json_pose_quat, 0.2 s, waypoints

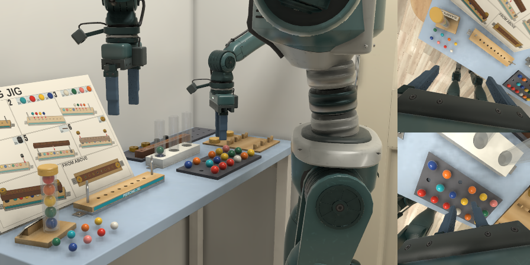R 272 -337 86, 0 1 -100, 39 -92 0, 35. L 398 122 250, 0 0 -100, 0 -100 0, 110. Base. Camera 48 1101 431, 19 -95 -23, -98 -20 0
{"right": {"position": [0.272, -0.337, 0.086], "rotation": [0.003, -0.980, -0.197, -0.001], "gripper": 0.035}, "left": {"position": [0.398, 0.122, 0.250], "rotation": [0.000, 1.000, 0.001, 0.000], "gripper": 0.110}, "base": [0.000, 0.000, 0.000]}

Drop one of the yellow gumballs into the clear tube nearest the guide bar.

{"right": {"position": [0.261, -0.340, 0.064], "rotation": [0.003, -0.980, -0.197, 0.000]}, "left": {"position": [0.399, 0.122, 0.250]}}
